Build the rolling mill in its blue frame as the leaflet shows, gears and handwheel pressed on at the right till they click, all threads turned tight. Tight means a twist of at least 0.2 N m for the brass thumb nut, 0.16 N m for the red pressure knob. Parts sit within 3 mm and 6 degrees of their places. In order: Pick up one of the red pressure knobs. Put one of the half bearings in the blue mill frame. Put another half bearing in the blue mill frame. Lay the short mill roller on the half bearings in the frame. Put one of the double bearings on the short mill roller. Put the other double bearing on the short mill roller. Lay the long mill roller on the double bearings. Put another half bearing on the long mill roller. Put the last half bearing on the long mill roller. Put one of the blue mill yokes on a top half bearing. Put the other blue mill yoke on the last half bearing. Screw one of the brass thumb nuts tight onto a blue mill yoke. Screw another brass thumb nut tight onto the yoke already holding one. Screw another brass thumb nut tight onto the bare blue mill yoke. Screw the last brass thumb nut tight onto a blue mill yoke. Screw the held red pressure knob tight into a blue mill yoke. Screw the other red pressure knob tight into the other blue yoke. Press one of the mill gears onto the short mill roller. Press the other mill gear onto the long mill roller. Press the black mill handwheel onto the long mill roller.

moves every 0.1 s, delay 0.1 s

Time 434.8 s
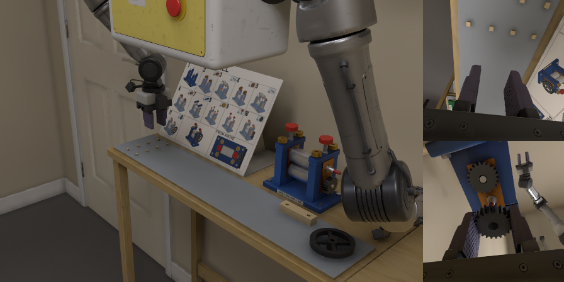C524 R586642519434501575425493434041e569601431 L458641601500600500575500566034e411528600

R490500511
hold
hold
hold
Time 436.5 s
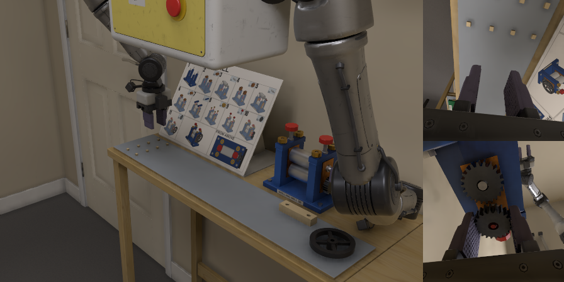C524 R579642526434500575425493434041e566602435 L457641601500600500575500566034e411528600

R497500504
R497500504
R496499504
R496499504
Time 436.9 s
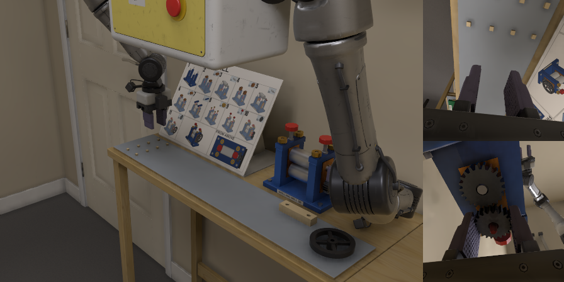C524 R578642527434500575425493434041e565602436 L457641601500600500575500566034e411528600

R497500504
R497500504
R498500503
R499500502
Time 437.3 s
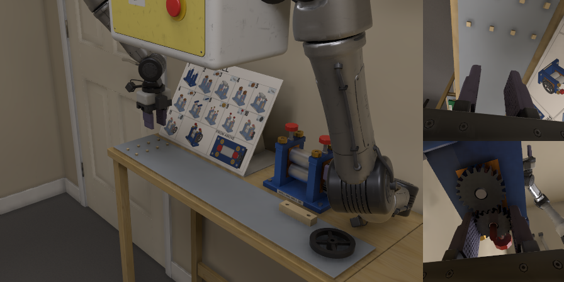C524 R576642529434500575425493434041e564602437 L457641601500600500575500566034e411528600

hold
hold
R496499505
R493499508
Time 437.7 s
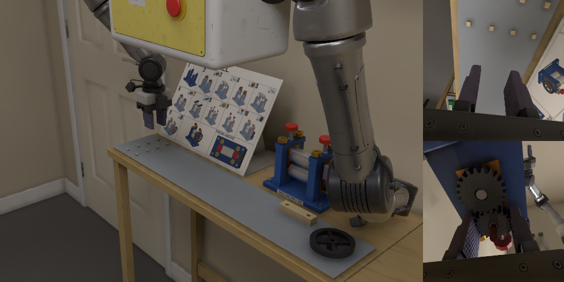C524 R576642529434501575425493434041e564602437 L458641601500600500575500566034e411528600

R491500510501500501500
R489500512501500501500
R488500512
R489500512
